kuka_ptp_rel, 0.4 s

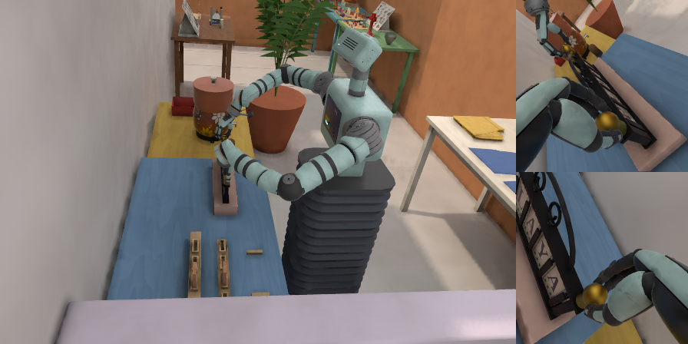R joints 41 75 -53 109 78 -51 35, 468 -286 177, -1 0 -100, 89 45 -1, 22, tips 10 21 104, 18 57 105, 3 56 105. L joints 58 34 -55 82 112 -77 -23, 471 36 175, 0 1 -100, 5 100 1, 22, tips 14 -21 105, 18 -57 105, 3 -56 105. Torso joints 365. Base. Camera 595 1383 1113, -15 -82 -55, -99 12 9

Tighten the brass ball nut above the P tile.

R: PTP_REL {A1 1.15, A2 -8.48, A3 0.58, A4 6.13, A5 -12.23, A6 -39.04, A7 65.56}
R: GRIP(7.7)
R: SET_thumb({thumb_x 1.4, thumb_y -0.1, thumb_z -0.2})
L: PTP_REL {A1 9.12, A2 -12.66, A3 -1.47, A4 -26.20, A5 24.36, A6 -33.57, A7 -32.61}
L: GRIP(7.4)
L: SET_thumb({thumb_x -2.5, thumb_y -0.6, thumb_z 0.0})
